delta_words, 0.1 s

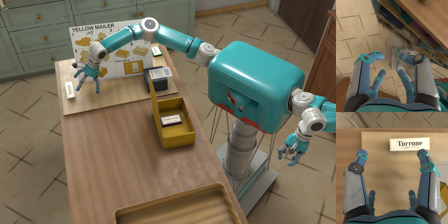R -446 1233 1346, -41 90 -11, 42 30 86, 126, tips 0 -72 123, 72 0 123, 0 72 123, -72 0 123. L 454 1158 816, -23 97 -7, -97 -24 -10, 46, tips 0 29 123, 30 0 123, 0 -30 123, -29 0 123. Base. Camera 1329, -1 73 68, 100 2 0

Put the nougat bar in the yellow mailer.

R left 41 up 8 away 6 tipnear 3 tipleft 12 close 1t500500500i500500500m500500500r500500500 L right 0t500500500i500500500m500500500r500500500 B500500500
